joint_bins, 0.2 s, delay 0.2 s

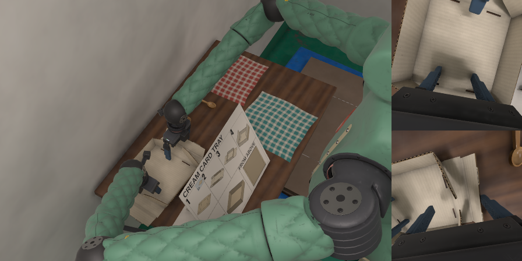R joints 71 33 -110 95 68 -61 76, 696 -105 53, 0 1 -100, -9 -100 -1, 110. L joints 69 33 -113 89 83 -39 -36, 711 77 17, -1 -34 -94, -100 5 0, 70. Torso joints 935. Base. Camera 136 738 1534, 29 -51 -81, -87 -49 -1

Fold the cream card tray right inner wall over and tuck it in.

128 132 128 130 128 128 126 255 128 128 128 128 128 128 128 162 128 128 128 128
